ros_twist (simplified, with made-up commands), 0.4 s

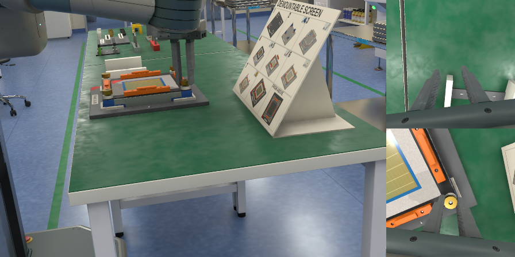R 503 -108 67, -1 0 -100, 85 -53 -1, 25. L 478 455 130, 0 -1 -100, 24 -97 1, 46. Base. Camera 299 -1424 385, 15 93 -33, 98 -19 -7

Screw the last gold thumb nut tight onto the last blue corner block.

right_twist: {linear: {x: 0.000, y: 0.000, z: 0.000}, angular: {x: 0.00, y: 0.00, z: -2.13}}
right_gripper: {position: 0.000}
left_twist: {linear: {x: 0.000, y: 0.000, z: 0.000}, angular: {x: 0.00, y: 0.00, z: 0.00}}
left_gripper: {position: 0.046}
cmd_vel: {linear: {x: 0.000, y: 0.000}, angular: {z: 0.000}}
